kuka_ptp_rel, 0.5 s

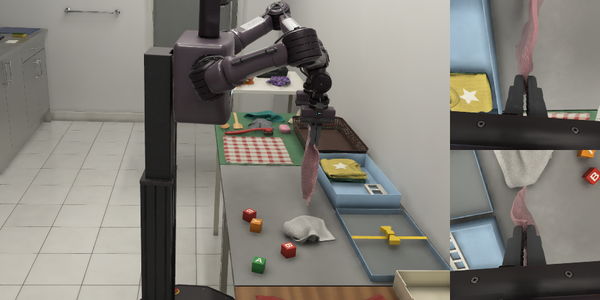R joints 119 23 -113 110 -71 20 85, 428 -65 1095, 0 -1 -100, -100 0 0, 4. L joints 121 34 -117 115 -72 19 78, 429 130 1094, 0 0 -100, -100 0 0, 4. Torso joints 827. Base. Camera 172 -1738 1705, -2 93 -37, 100 4 4

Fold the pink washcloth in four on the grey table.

R: PTP_REL {A1 -0.08, A2 0.25, A3 -0.22, A4 -0.23, A5 0.09, A6 0.01, A7 -0.48}
R: GRIP(0.0)
L: PTP_REL {A1 -0.18, A2 -0.54, A3 0.01, A4 -0.58, A5 0.00, A6 0.14, A7 -0.05}
L: GRIP(0.0)
SET_base({forward -19.4, left 30.3, turn_left 5.81})
